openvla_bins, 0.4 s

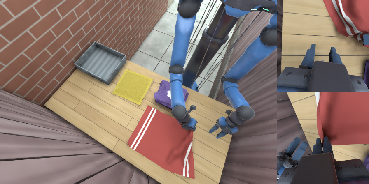R 350 233 827, 58 55 59, -66 -11 75, 8. L 482 263 812, -32 70 64, -79 -57 22, 40. Base. Camera 977, -3 -41 -91

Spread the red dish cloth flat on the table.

128 128 128 128 128 128 20 102 111 153 89 115 147 108 128 128 128
